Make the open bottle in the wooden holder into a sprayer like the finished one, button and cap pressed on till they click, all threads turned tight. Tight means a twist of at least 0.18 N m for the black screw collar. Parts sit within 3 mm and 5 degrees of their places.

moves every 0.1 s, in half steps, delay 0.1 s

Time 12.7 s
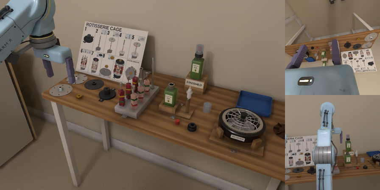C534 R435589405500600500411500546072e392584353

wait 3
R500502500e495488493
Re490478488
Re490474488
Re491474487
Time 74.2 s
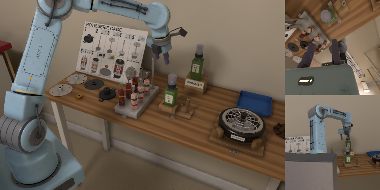C534 R526608465521596517562500421047e437543439

hold
hold
hold
hold
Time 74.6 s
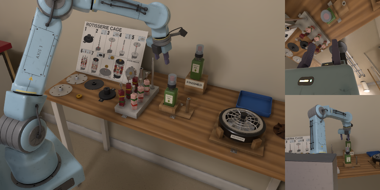C534 R526608465521596517562500421047e437543439

hold
hold
hold
hold
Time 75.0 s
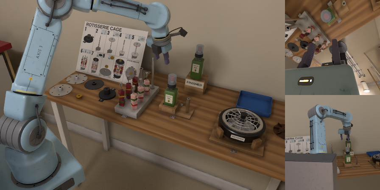C534 R526608465521596517562500421047e437543439

done
